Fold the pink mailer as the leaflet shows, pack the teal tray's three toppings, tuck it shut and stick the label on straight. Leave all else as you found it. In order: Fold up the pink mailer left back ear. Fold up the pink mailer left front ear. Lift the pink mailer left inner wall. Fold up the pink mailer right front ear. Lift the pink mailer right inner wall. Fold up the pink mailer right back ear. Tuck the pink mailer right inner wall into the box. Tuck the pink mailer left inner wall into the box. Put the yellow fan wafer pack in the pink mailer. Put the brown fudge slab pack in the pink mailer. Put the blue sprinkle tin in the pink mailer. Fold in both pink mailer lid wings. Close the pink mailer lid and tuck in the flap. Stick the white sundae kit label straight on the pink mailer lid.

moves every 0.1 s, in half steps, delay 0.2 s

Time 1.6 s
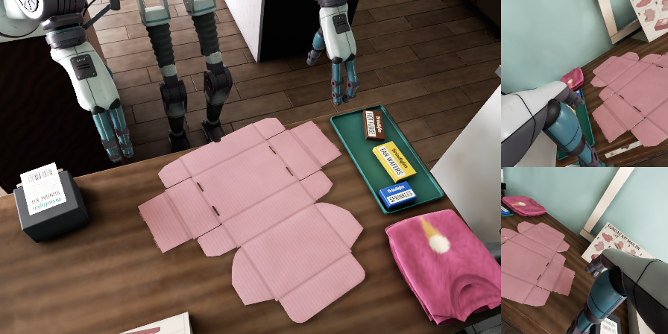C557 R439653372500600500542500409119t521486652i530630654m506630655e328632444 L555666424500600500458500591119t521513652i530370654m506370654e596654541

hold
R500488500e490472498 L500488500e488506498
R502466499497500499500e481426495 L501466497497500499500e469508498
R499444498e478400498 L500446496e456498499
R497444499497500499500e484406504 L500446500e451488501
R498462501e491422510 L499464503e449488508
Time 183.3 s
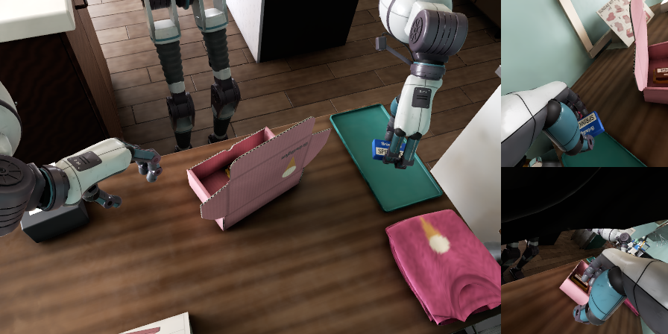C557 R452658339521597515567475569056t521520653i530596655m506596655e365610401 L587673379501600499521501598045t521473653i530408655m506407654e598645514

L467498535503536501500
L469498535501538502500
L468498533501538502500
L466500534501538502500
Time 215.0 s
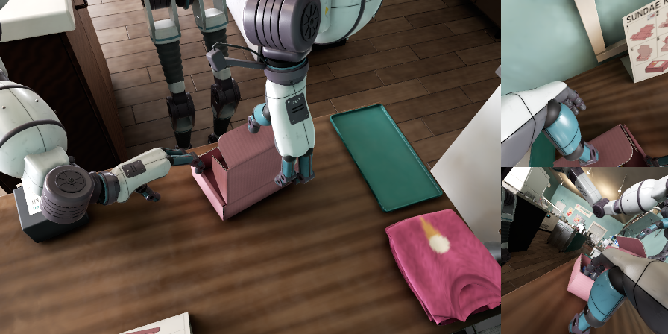C557 R465693364538590524576455547099t521498653i530618654m506618654e357631416 L516642350482595527448468579087t521496653i530388655m506388655e572606452

L485534515503502503500
L484532520512500508500
L482536525521500513500e491514499
L481536527527500517500e492502497
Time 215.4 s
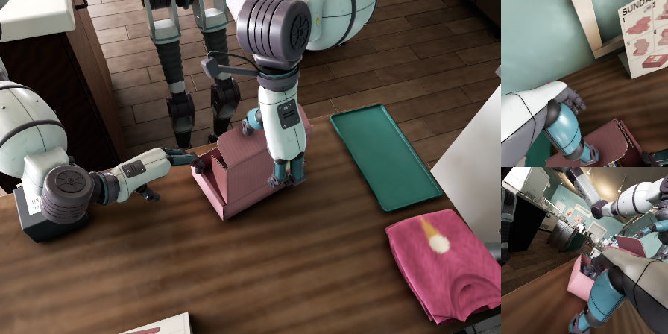C557 R465693364538590524576455547099t521498653i530618654m506618654e357631416 L513649353481594529449466579087t521496653i530388655m506388655e571611453

L479536528527500517500e497494497
L479534528527500517500e498490496
Rm500490501 L480536530523500514500e501494497
L479536533503500503500e515506511
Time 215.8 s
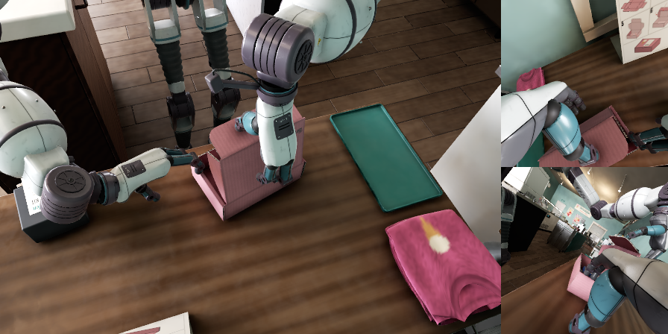C557 R465693364538590524576455547099t521498653i530618654m506618654e357631416 L508656360470584546454446570087t521496653i530388655m506388655e570611453

L477536533483500490500e528518525
L477534538473500483500e532522530
L478536535473500481500e527522528
L483538527473500483500e521520524
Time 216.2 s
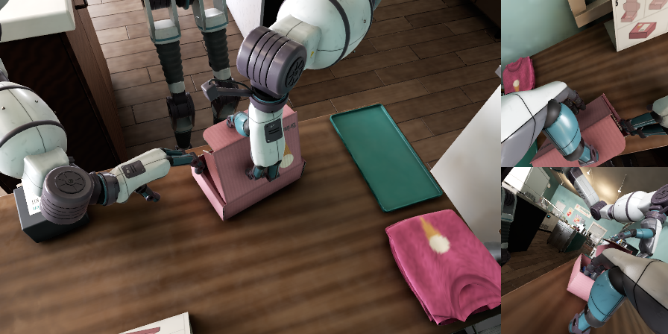C557 R465693364538589524576455547100t521498653i530618654m506618654e357631416 L503664368471585545454447571088t521496653i530388655m506388655e575613457

L487538516473500483500e516518522
L490538513473500483500t500498500e512518519
L492540512473500483500t500497500e509518516
L495546509473500481500t500496500e504524516
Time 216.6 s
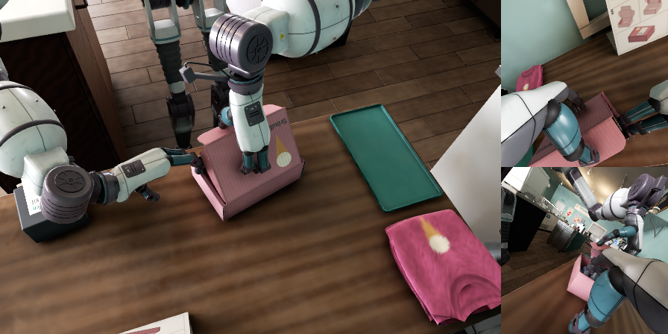C557 R465693364538589524576455547099t521498653i530618654m506618655e357631416 L500671373483595527448468580090t521498653i530388655m506388655e578617461

L497548503471500482500t500495500e497538519
L498542501477500486500t500493501e496536517
L498536501482500488500t500492501
Rm501490501 L498532505487500490500t500491501
